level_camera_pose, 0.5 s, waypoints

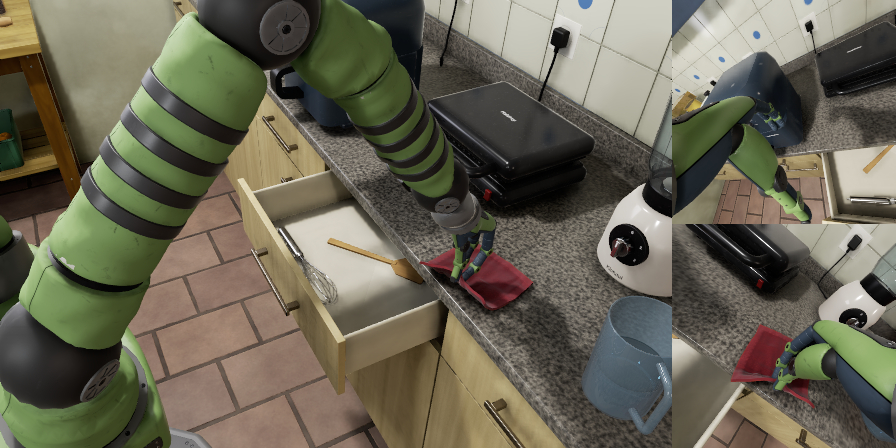R 206 692 696, -5 100 -3, 82 6 57, 0, tips 14 34 146, 23 47 144, 6 48 144. L -103 476 1091, 0 100 0, -70 0 -71, 118, tips 15 27 141, 23 -110 144, 6 -110 144. Camera 893, 0 64 77, 100 0 0
R552673424495600497582506557000t500500500i500500500m500500500 L474619523500600500430500429118t500500500i500500500m500500500

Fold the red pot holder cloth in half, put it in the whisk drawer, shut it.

R557672428464589474573545552000t502514499i498492496m500496498
